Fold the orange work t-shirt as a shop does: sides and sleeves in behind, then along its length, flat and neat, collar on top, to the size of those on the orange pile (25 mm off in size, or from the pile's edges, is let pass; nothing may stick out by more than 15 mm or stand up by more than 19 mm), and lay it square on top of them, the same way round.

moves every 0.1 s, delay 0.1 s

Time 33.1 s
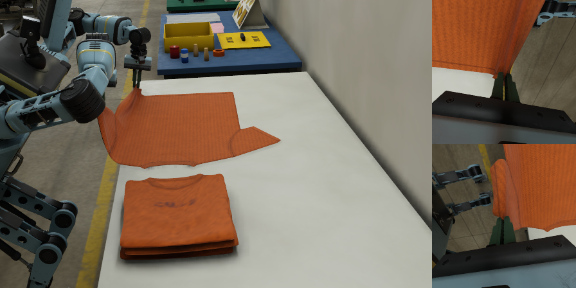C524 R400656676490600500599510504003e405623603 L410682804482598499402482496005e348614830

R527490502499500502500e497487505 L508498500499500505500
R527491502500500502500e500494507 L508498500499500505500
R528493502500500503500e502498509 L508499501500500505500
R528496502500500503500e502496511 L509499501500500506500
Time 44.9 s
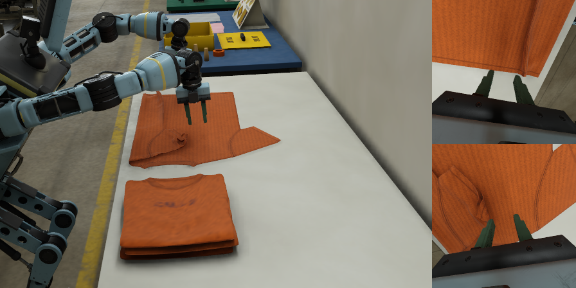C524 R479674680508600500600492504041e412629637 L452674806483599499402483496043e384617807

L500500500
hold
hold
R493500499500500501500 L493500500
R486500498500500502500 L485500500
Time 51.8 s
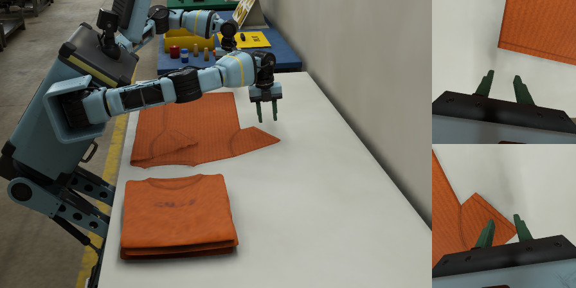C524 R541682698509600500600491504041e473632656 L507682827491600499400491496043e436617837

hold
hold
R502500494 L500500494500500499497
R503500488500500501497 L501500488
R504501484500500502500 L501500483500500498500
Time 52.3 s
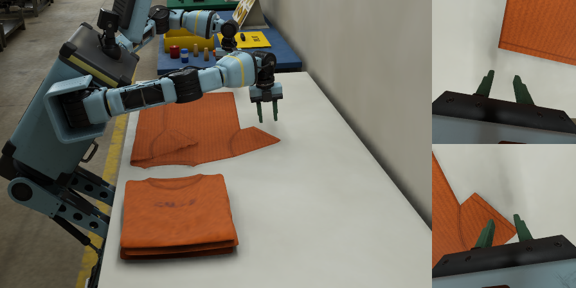C524 R542682698509600500600491504041e473633655 L507683826492600499400492496040e436617837

R505501483500500502500 L501501481500500498500
R505501483500500503500 L501501482500500498500
R504502482500499503497 L501501482500500498496
R504503484499499503500 L501502483500499497500
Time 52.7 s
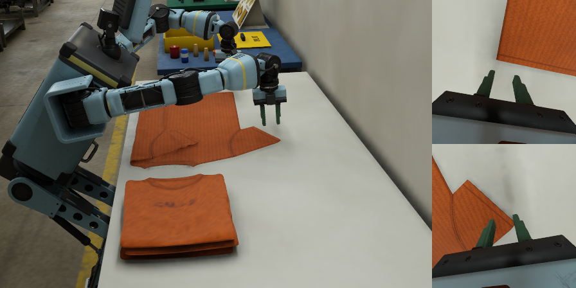C524 R543682690505600500600495503038e473634654 L508683818495600500400495496040e436616836

R504502485499500502500 L501503484500499497500
R502503489500500502500 L501503488500500497500
R501504490500500502500 L501504490
R500508493 L501507493500500499500
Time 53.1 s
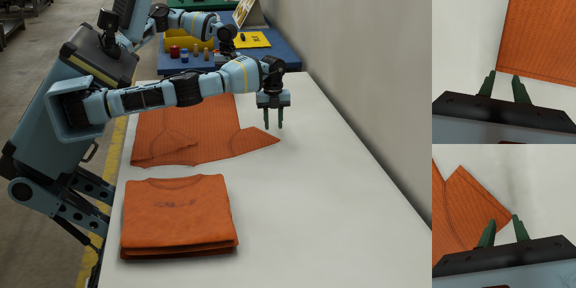C524 R545683684501600500600499504035e473635654 L508684812499600500400499496036e436615835

R500511495 L500511495500500499497
R501513497 L500513497
R501511498 L500512498500500500500
R500507499 L500508499
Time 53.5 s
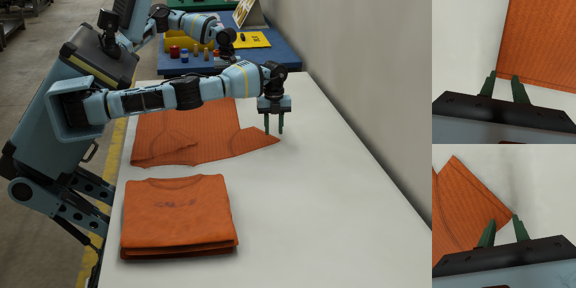C524 R545687682500600500600500504035e474637652 L508688809501600500400501496033e437616835

hold
hold
hold
hold
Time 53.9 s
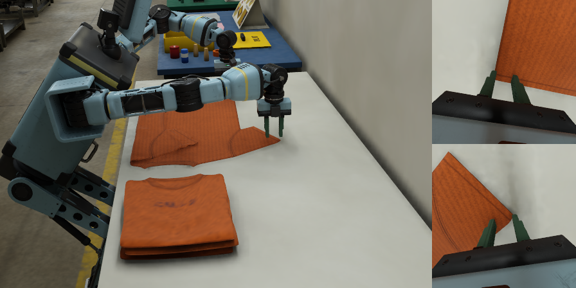C524 R545689681500600500600500504035e474638651 L508690809500600500400500496033e438616835

hold
hold
hold
L499499501
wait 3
R500502500 L500502500
R499504500 L500505501
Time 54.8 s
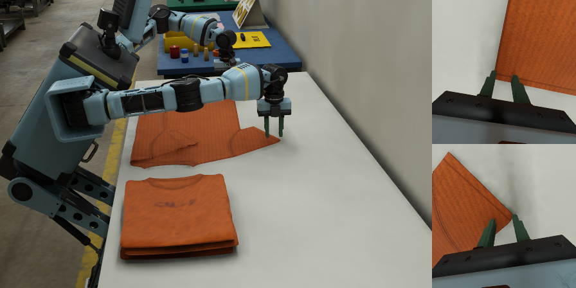C524 R545689681500600500600500504035e474638651 L508690809500600500400500496033e437616835

R498506499 L499507501
R498507498 L499507501
R498507498 L499507501
R498506498 L499507501
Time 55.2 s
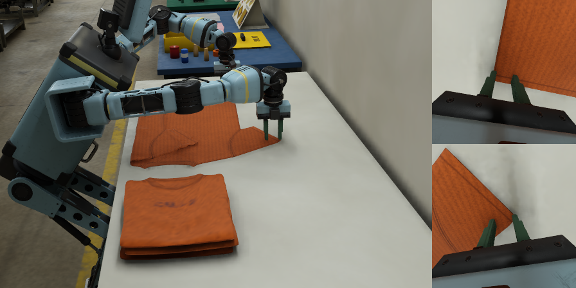C524 R544692681500600500600500504035e474639649 L507692810500600500400500496033e438617835

R499506499 L499506501
R499505498500500500497 L499505501
hold
hold
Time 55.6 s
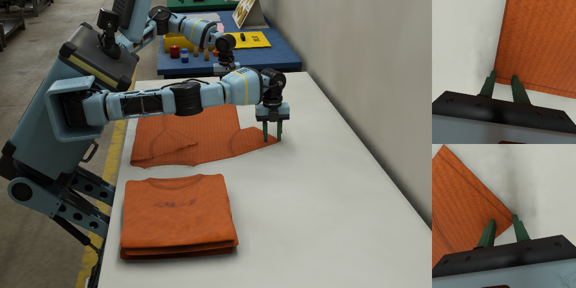C524 R543693680501600500600499504032e474640647 L507694810501600500400501496033e438618836

hold
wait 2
R500504500500500500497e500498499 L499503501500500500497
R499504500500500500493 L498503501500500500493
R498504499 L498503501
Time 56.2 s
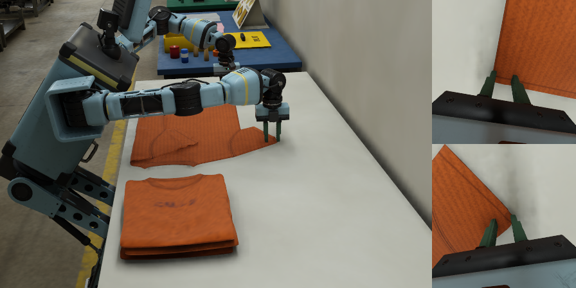C524 R543693680500600500600500504029e474639646 L507694810500600500400500496031e438618836

R498504499499500501496 L498503500500500501496
R498504500
R498504500500500500496 L498503500500500500495
R497504500 L497503500
